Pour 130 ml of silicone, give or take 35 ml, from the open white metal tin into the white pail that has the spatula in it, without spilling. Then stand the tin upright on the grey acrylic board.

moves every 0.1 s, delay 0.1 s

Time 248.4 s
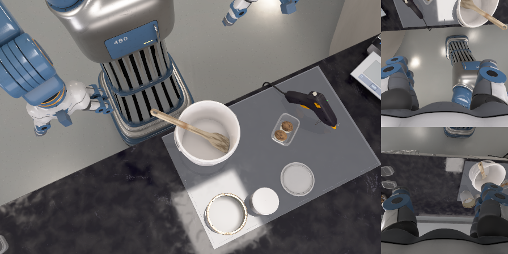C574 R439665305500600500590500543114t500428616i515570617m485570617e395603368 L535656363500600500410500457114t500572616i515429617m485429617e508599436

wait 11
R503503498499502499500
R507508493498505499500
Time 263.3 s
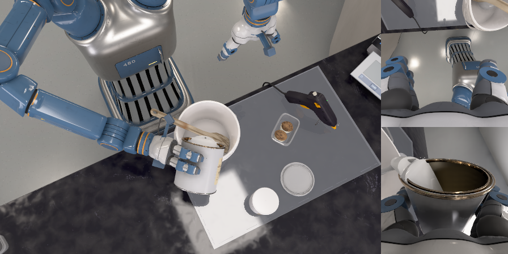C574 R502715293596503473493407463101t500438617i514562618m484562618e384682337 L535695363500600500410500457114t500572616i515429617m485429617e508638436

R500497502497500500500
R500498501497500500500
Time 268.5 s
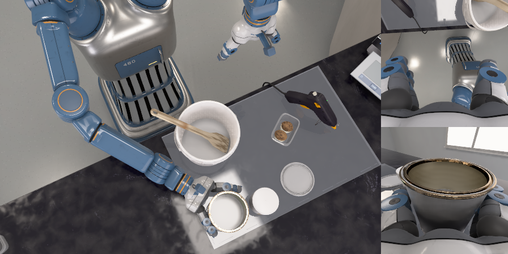C574 R522753264585509448448499415114t500429616i515572617m485570618e414727333 L535695363500600500410500457114t500572616i515429617m485429617e508638436

R481489511
R472484512i500499500
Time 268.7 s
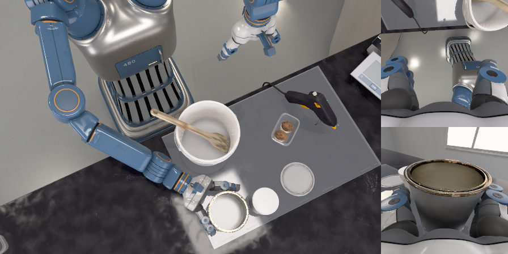C574 R519752266585509448448499415114t500428616i515571618m485570618e408721331 L536695363500600500410500457114t500572616i515429617m485429617e508638435

R468479511
R467475509
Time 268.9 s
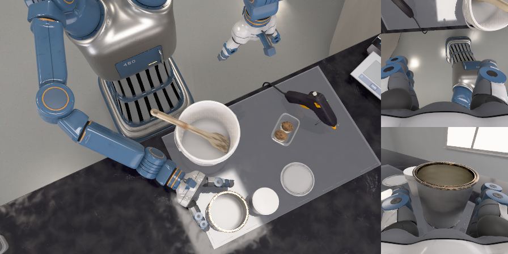C574 R514749268585508448448499415114t500428616i515570618m485570618e404718331 L536695363500600500410500457114t500572616i515429617m485429617e508638435

R467471505
R468470501
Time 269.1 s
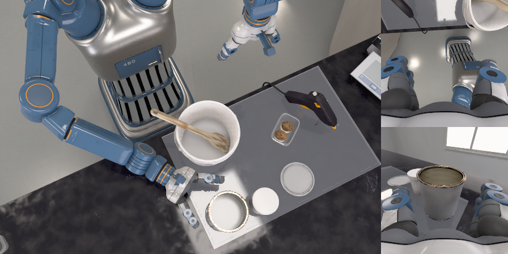C574 R507744269585509448448499415114t500428616i515570618m485570618e397711330 L535695363500600500410500457114t500572616i515429617m485429617e508638435

R470469497
R472469495
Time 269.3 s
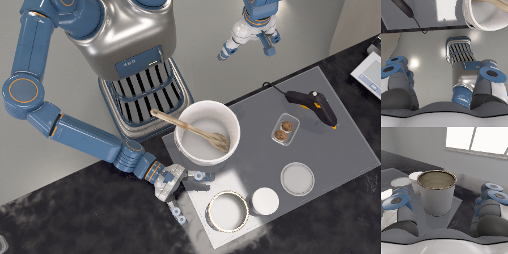C574 R500737270585509448448499415114t500428616i515570617m485570618e389705331 L535695363500600500410500457114t500572616i515429617m485429617e508638435

R478475495
R484481495
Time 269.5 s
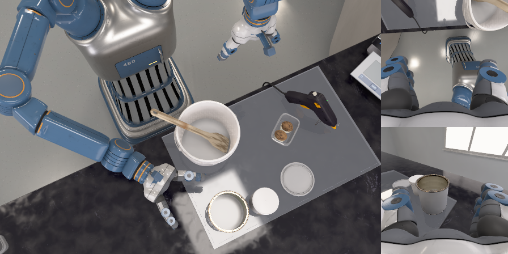C574 R494731268585509448448499415114t500428616i515570617m485570618e383700332 L535695363500600500410500457114t500572616i515429617m485429617e508638435

R491490497
R497497499
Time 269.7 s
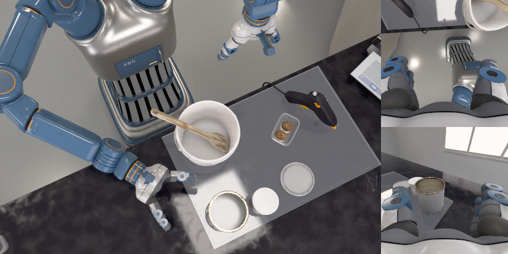C574 R490726267585509448448499415114t500428616i515570617m485570618e379698333 L535695363500600500410500457114t500572616i515429617m485429617e508638435

hold
hold
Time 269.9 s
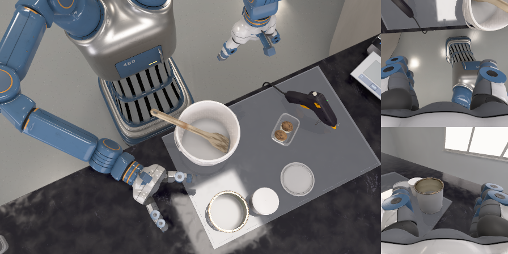C574 R489726267585509448448499415114t500428616i515570617m485570618e379699333 L535695363500600500410500457114t500572616i515429617m485429617e508638436

hold
hold
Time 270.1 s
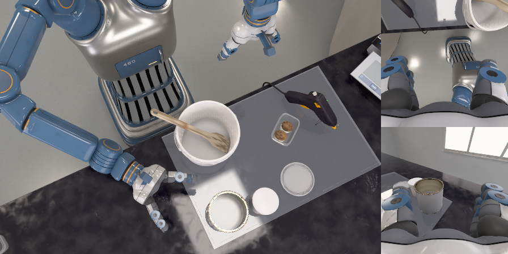C574 R489726267585509448448499415114t500428616i515570617m485570618e379699333 L535695363500600500410500457114t500572616i515429617m485429617e508638436

hold
hold
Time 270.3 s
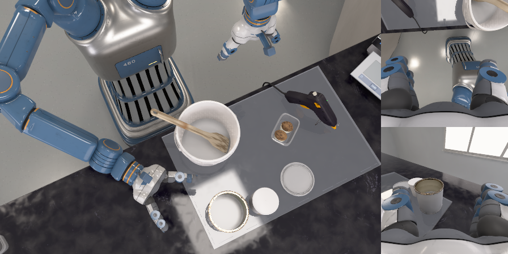C574 R489726267585509448448499415114t500428616i515570617m485570618e379699333 L535695363500600500410500457114t500572616i515429617m485429617e508638436

hold
hold
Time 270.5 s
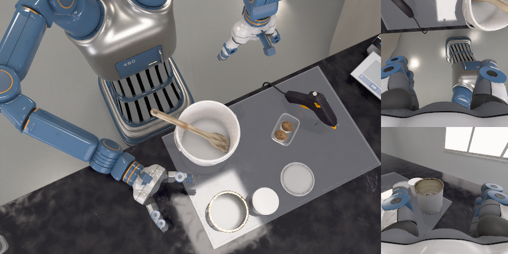C574 R489726267585509448448499415114t500428616i515570617m485570618e379699333 L535695363500600500410500457114t500572616i515429617m485429617e508638436

hold
hold
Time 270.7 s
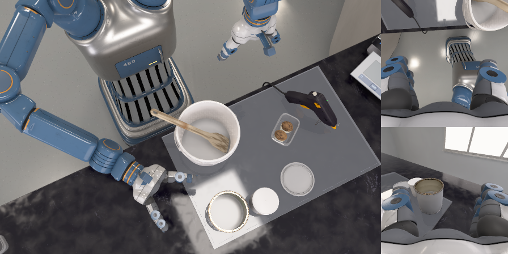C574 R489726267585509448448499415114t500428616i515570617m485570618e379699333 L535695363500600500410500457114t500572616i515429617m485429617e508638436

hold
hold
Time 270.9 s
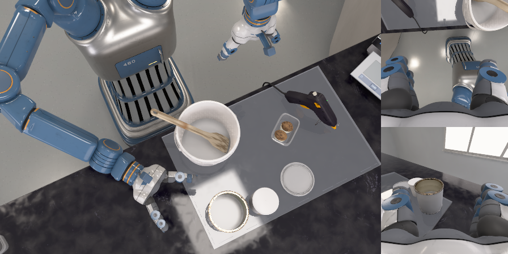C574 R489726267585509448448499415114t500428616i515570617m485570618e379699333 L535695363500600500410500457114t500572616i515429617m485429617e508638436

hold
hold
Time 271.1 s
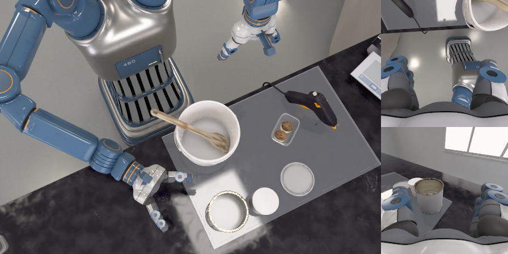C574 R489726267585509448448499415114t500428616i515570617m485570618e379699333 L535695363500600500410500457114t500572616i515429617m485429617e508638436

hold
hold
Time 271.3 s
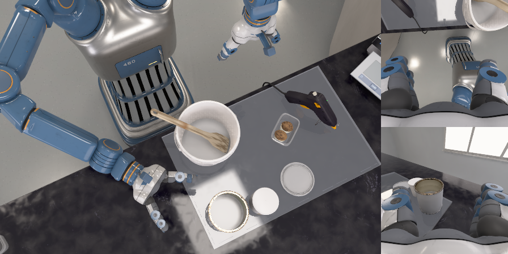C574 R489726267585509448448499415114t500428616i515570617m485570618e379699333 L535695363500600500410500457114t500572616i515429617m485429617e508638436

done
